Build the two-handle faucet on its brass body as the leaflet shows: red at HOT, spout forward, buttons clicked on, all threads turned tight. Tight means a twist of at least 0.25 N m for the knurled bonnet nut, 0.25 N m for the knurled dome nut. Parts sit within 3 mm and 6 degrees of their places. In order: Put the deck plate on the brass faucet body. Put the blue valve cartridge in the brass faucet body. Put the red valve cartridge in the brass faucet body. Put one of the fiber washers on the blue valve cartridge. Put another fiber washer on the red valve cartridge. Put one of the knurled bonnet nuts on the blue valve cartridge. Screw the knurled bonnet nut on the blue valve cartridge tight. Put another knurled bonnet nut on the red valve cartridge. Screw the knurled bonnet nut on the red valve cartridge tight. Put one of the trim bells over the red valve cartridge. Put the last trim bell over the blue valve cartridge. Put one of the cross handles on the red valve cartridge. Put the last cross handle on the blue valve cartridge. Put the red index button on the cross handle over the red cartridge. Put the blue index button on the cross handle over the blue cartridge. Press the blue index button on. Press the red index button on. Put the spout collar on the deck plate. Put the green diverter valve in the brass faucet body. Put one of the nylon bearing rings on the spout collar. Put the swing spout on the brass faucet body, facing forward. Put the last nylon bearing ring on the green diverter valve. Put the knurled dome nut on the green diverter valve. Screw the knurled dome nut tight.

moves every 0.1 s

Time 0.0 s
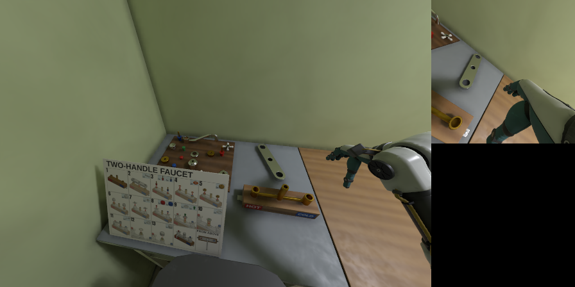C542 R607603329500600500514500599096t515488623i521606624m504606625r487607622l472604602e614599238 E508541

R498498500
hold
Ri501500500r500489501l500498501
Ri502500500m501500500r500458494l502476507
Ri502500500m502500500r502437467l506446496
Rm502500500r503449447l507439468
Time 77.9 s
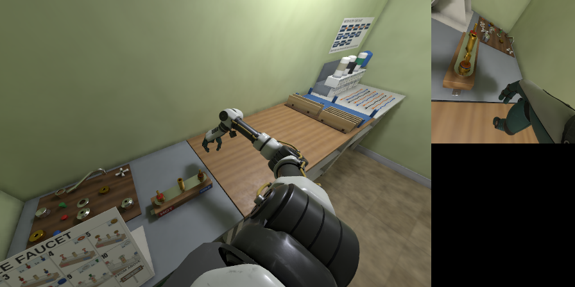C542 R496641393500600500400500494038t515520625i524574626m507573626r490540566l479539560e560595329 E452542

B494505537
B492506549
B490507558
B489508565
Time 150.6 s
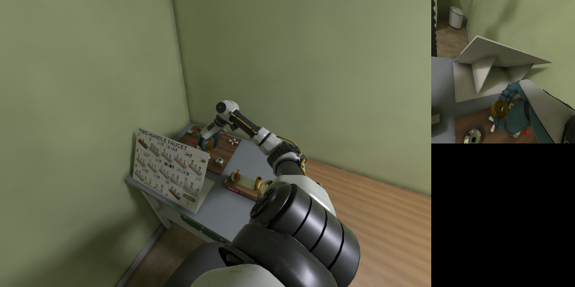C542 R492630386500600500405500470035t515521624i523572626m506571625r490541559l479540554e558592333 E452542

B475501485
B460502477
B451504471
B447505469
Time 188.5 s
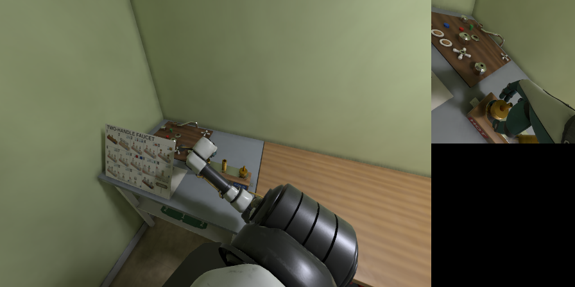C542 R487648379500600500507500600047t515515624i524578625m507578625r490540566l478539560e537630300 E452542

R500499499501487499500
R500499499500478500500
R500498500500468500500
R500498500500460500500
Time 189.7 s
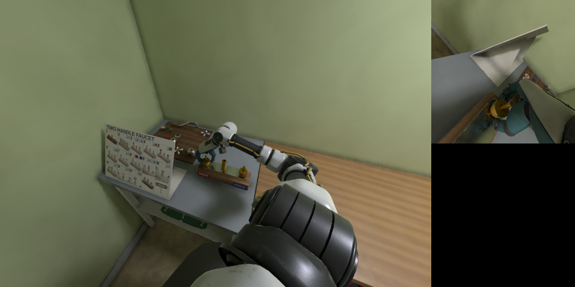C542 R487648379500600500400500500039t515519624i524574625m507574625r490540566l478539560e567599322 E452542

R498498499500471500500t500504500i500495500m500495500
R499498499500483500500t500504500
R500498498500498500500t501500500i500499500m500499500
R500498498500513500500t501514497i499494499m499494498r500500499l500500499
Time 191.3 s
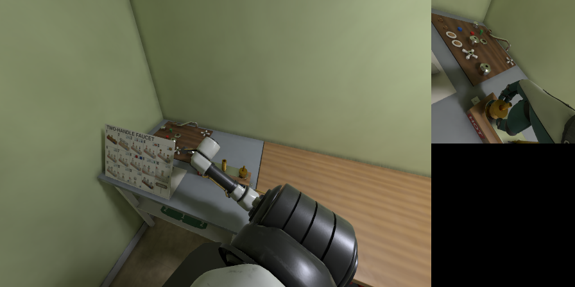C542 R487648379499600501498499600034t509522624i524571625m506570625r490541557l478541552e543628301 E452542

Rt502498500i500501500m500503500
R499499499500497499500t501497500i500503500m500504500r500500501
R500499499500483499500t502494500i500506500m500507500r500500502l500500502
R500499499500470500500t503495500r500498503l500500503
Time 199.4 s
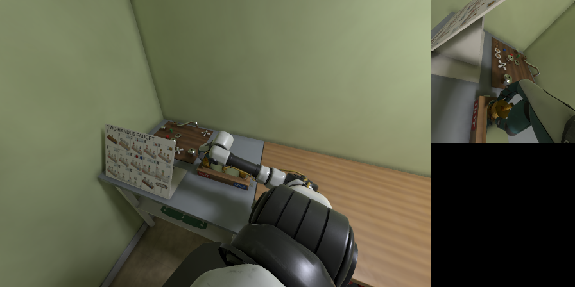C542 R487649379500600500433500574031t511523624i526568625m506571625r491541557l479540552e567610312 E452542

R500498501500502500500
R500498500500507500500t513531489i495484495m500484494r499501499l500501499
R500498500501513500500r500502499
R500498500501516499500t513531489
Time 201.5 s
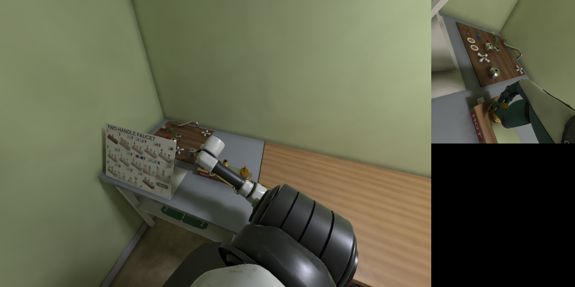C542 R487649379499600500472500596005t532545617i524563624m505568625r490543556l478541551e553624303 E452542

Rt487472507i501514501m501509501r500498508l501498507
R506498497t486469507i500514501m500510501r500499505l500499505
Rt482466506
Rt479463505i499503500m500503500r500500502l500500502
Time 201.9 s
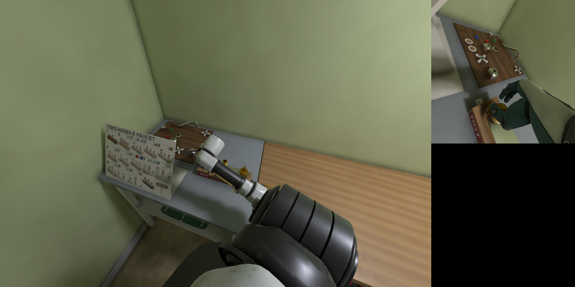C542 R487647380498600501474499597025t533538620i524578625m506577626r490541563l478539557e552624304 E452542

Rt476460503
Rt474462500r500500502
R501499498t492497499r500500502l500500502
Rt503513501
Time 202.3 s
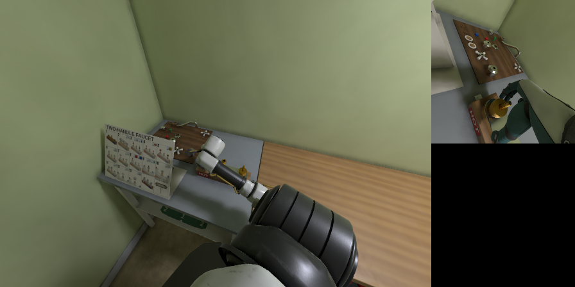C542 R487648379500600500474500596065t508498623i523578625m506578625r490541565l478539559e551624304 E452542

Rt506517502
Rt505511501
hold
hold
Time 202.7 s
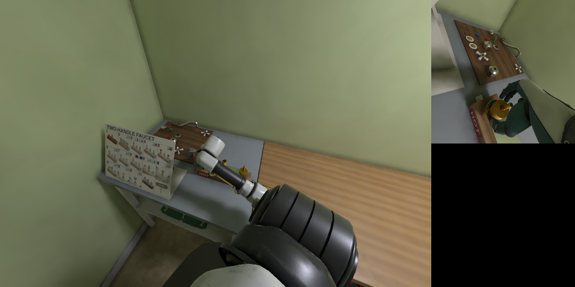C542 R487648379500600500473500596048t514515625i523578625m506578625r490541566l478539560e552624304 E452542

Rt501501500
hold
hold
hold
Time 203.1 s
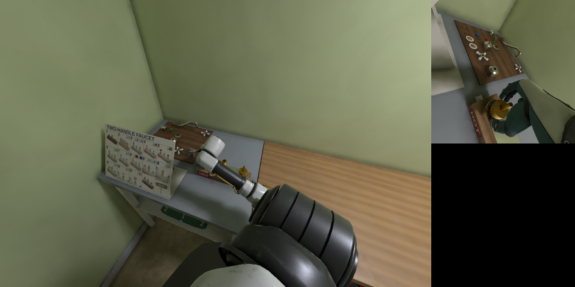C542 R487648379500600500473500596047t515516625i523578625m506578625r490541566l478539560e551624304 E452542

R499489499
R499477500t500494500i500506500m500506500
R498465503501498500500
R497461508500495500500
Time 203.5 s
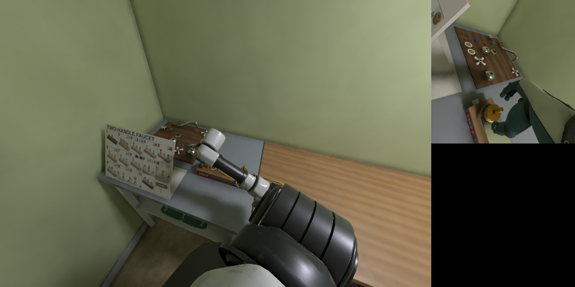C542 R487638380500600501471499596057t515511625i523583625m506583625r490541566l478539560e553621309 E452542

R494470517500491500500
R491486527500486500500
R489506536500481500500
R488524539500479500500
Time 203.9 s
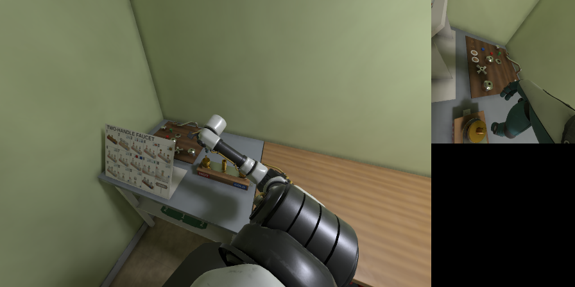C542 R483635393500600500450500586059t515510625i523584625m506584625r490541566l478539560e551613319 E452542

R489536535500482500500
R491539526501487500500
R495532514501492500500
R498522504501496500500
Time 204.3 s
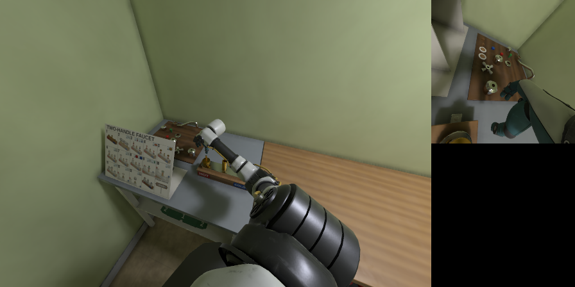C542 R481650403500600499435501576059t515510625i523584625m506584625r490541566l478539560e541616320 E452542

R500511500
R500503498
hold
hold
hold
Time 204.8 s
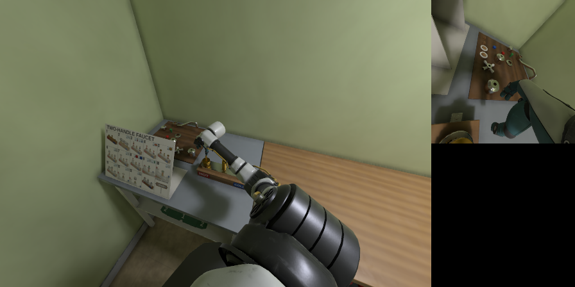C542 R480652403500600500435500576059t515510625i523584625m506584625r490541566l478539560e540616319 E452542

B504500500
B511500500
B520501499
B528501499
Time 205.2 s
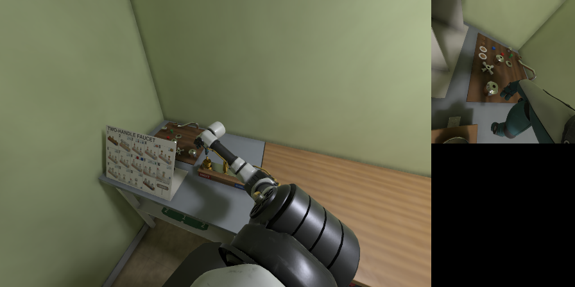C542 R480652404500600501435499576059t515510625i523584625m506584625r490541566l478539560e538617320 E452542

B535501499
B539502500
B543502500
B544502499
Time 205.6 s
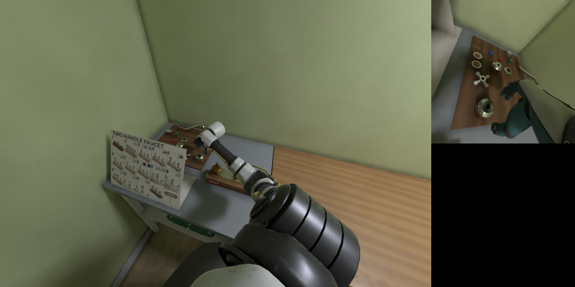C542 R480652403500600500435500576059t515510625i523584625m506584625r490541566l478539560e540617319 E452542

B544501499
B544501499
B542502499
B537502499
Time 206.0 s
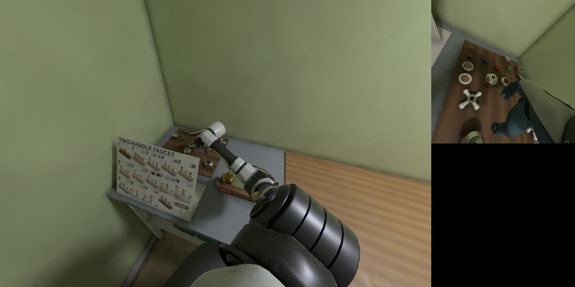C542 R481652403500600500435500576059t515510625i523584625m506584625r490541566l478539560e540616319 E452542

B531501500
B524501500
B517501500
B510500499
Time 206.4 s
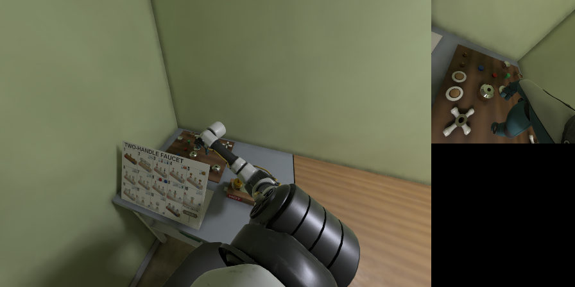C542 R481652402500600500435500576059t515510625i523584625m506584625r490541566l478539560e542616318 E452542

hold
hold
hold
hold
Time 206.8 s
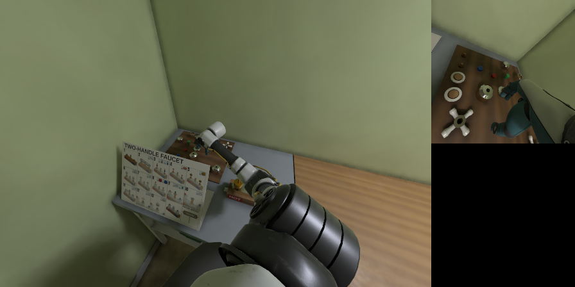C542 R481652403500600500435500576059t515510625i523584625m506584625r490541566l478539560e540616319 E452542

R498499500
hold
hold
hold
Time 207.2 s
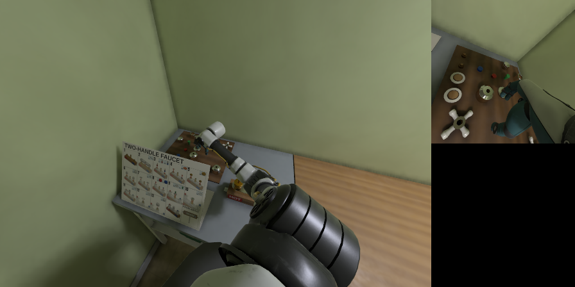C542 R480652403500600500435500576059t515510625i523584625m506584625r490541566l478539560e540617319 E452542

hold
R495495499500496500500
R490492499500491500500
R483492499500486500500
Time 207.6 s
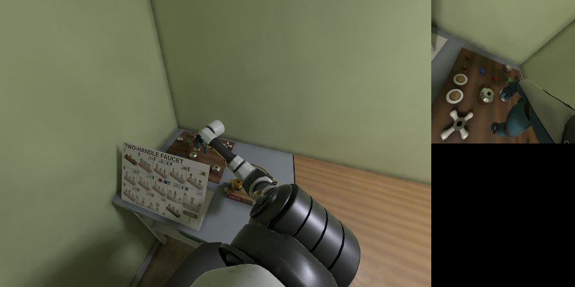C542 R478651403500600500428500570059t515510625i523584625m506584625r490541566l478539560e538616320 E452542

R477495500500481500500
R475499500500479500500
R477501499500481500500
R483504499500486500500
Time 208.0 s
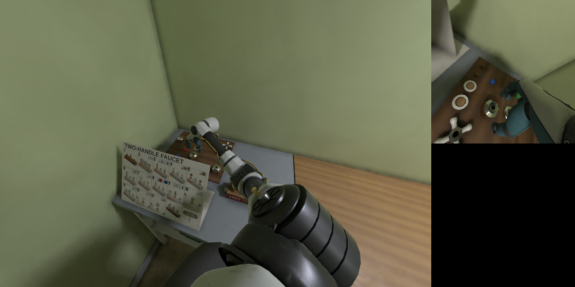C542 R468651404500600500411500546059t515510625i523584625m506584625r490541566l478539560e528613324 E452542

R491505499501492500500
R496503498501496501500
hold
R501498499500500500500
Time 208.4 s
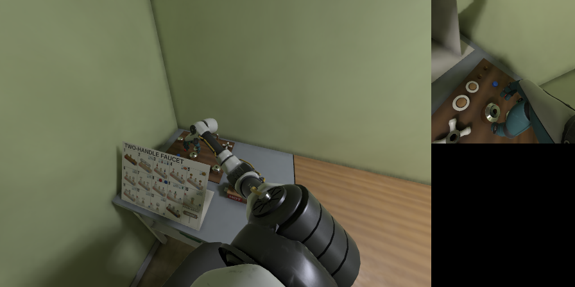C542 R466653404500600500409500541059t515510625i523584625m506584625r490541566l478539560e525613325 E452542

hold
hold
hold
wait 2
R501497498
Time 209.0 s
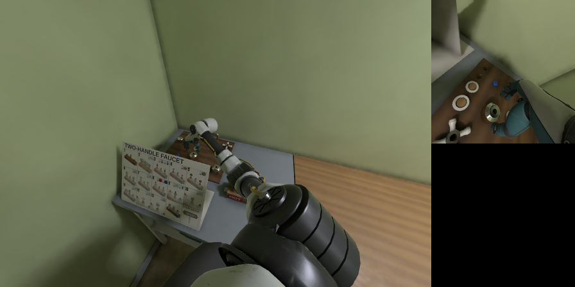C542 R466653404500600500409500542059t515510625i523584625m506584625r490541566l478539560e525613325 E452542

hold
hold
hold
R500507498
R500515498
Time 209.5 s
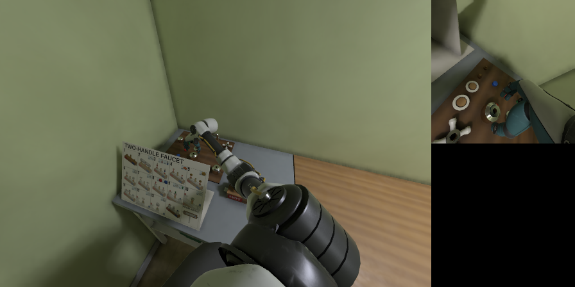C542 R466654404500600500409500542059t515510625i523584625m506584625r490541566l478539560e525613325 E452542

R501519498
R501518499
R500515499
R499510498
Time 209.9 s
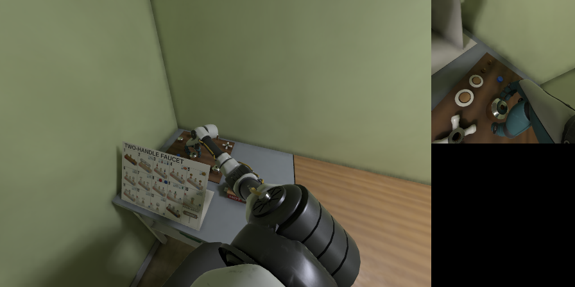C542 R466663404500600500409500542059t515510625i523584625m506584625r490541566l478539560e523614323 E452542

R500504498
hold
hold
Rt500506500i500495500m500495500
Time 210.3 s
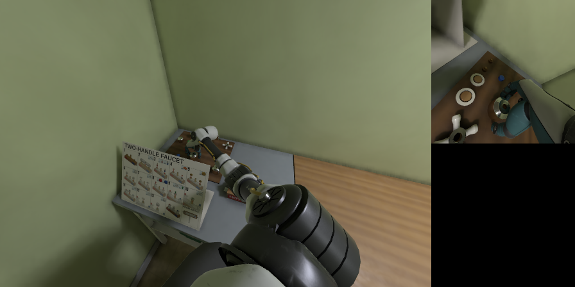C542 R466664403500600500409500542059t515510625i523584625m506584625r490541566l478539560e523614323 E452542

hold
Ri500495500m500495500
Rt500504500i500495500m500495500
Rt500501500i500499500m500499500
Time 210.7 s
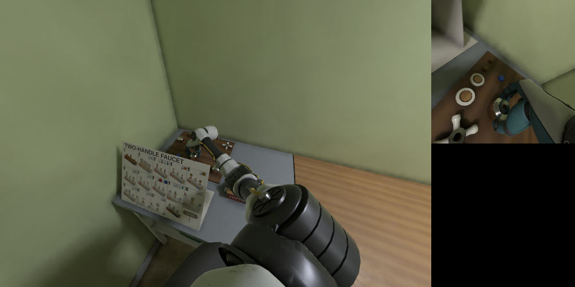C542 R466664403500600500409500542047t515516625i523577625m506577625r490541566l478539560e523614323 E452542

Rt500506499i500498500m500497499r500500499l501500498
Rt501510499i500496500m500496499r500500497
Rt501511498i500495499l501500497
R500496498t501511498i500493499m500494499r500500497
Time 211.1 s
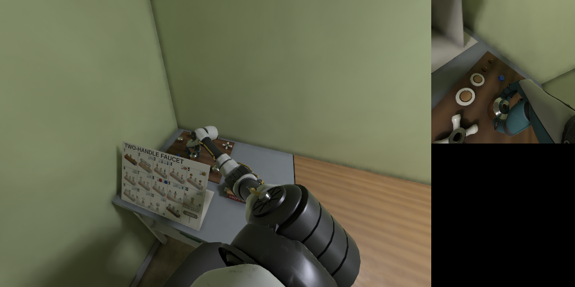C542 R466664403500600500409500542044t515518624i524577625m506577625r490541563l479539557e523614323 E452542

R500488497i499493499m500493499r500500497l501500497
R501479495
R502468484m500494499r500500497l500500498
R503461472t500512499l500500498
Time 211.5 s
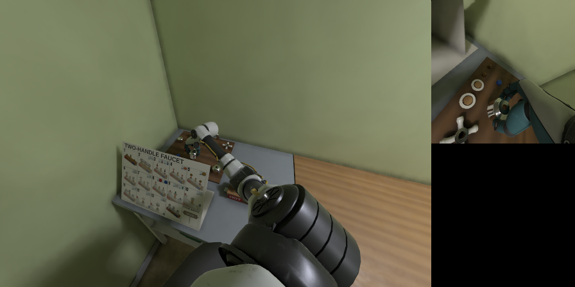C542 R467654399500600500409500542044t515517624i523576625m506576625r491540560l479539555e528615322 E452542

R504461465r499500497l500500498
R503465462
R502476469t501511498r500501498l500501498
R502486479i500495500m500496499
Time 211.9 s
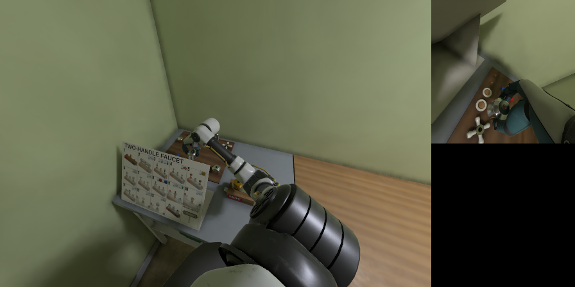C542 R468642386500600501409499542044t515517625i523576625m506576625r490541558l479540552e539617319 E452542

R501494488t501509499
Rr499501499l500501499
Rt500508499
R499498499i499496499m500496499r499501499
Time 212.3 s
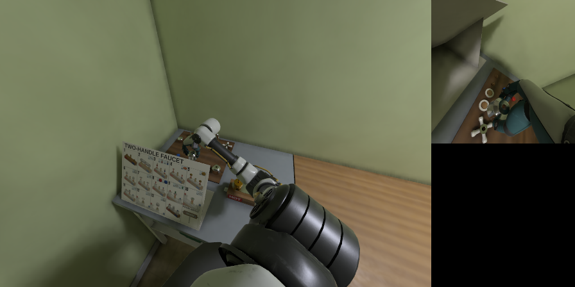C542 R469641384500600500409500542044t515517625i524576626m506576625r490542556l478541551e542617319 E452542

Rt500508499
Rm500497499r500501500
R499498499l500500501
Rt501509499i500495500m500496499
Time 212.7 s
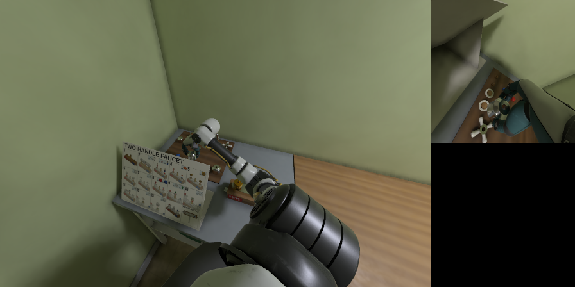C542 R468641384500600500409500542044t515517625i523577625m506576625r490543556l478541551e542617319 E452542

Rt501510498m500495499l500501500
hold
Ri499495499
Rr500500499
